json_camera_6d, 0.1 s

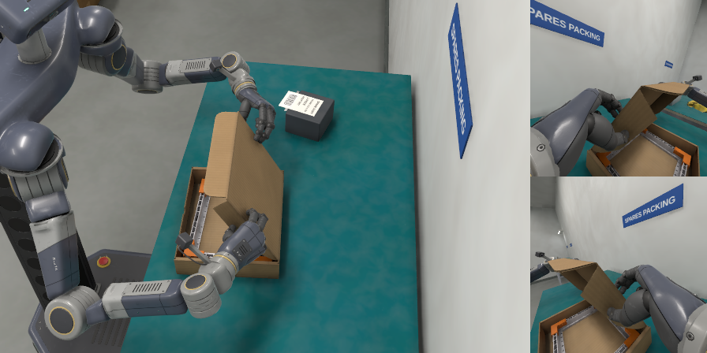R -51 103 1408, -6 -26 96, 83 -54 -9, 35, tips 15 22 125, 24 72 126, 6 71 125, -10 41 66, -21 39 60. L -35 -100 1599, -16 97 -19, -79 -1 61, 33, tips 14 -24 124, 24 -71 125, 6 -71 125, -10 -40 65, -22 -39 59. Base. Camera 1295, 0 -68 -73
{"right": {"position": [-0.051, 0.103, 1.408], "rotation": [-0.548, -0.797, -0.253, 0.834, -0.544, -0.092], "gripper": 0.035, "thumb": [0.015, 0.022, 0.125], "index": [0.024, 0.072, 0.126], "middle": [0.006, 0.071, 0.125], "ring": [-0.010, 0.041, 0.066], "little": [-0.021, 0.039, 0.060]}, "left": {"position": [-0.035, -0.100, 1.599], "rotation": [-0.593, -0.246, -0.767, -0.790, -0.008, 0.614], "gripper": 0.033, "thumb": [0.014, -0.024, 0.124], "index": [0.024, -0.071, 0.125], "middle": [0.006, -0.071, 0.125], "ring": [-0.010, -0.040, 0.065], "little": [-0.022, -0.039, 0.059]}, "base": [0.000, 0.000, 0.000]}

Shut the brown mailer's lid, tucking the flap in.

{"right": {"position": [-0.069, 0.112, 1.419], "rotation": [-0.644, -0.740, -0.193, 0.765, -0.620, -0.174], "gripper": 0.035, "thumb": [0.016, 0.022, 0.125], "index": [0.024, 0.072, 0.126], "middle": [0.006, 0.071, 0.125], "ring": [-0.010, 0.041, 0.065], "little": [-0.021, 0.039, 0.060]}, "left": {"position": [-0.053, -0.091, 1.609], "rotation": [-0.680, -0.192, -0.708, -0.729, 0.070, 0.681], "gripper": 0.032, "thumb": [0.015, -0.024, 0.124], "index": [0.024, -0.070, 0.125], "middle": [0.006, -0.070, 0.125], "ring": [-0.010, -0.040, 0.065], "little": [-0.021, -0.039, 0.059]}, "base": [0.000, 0.000, 0.000]}
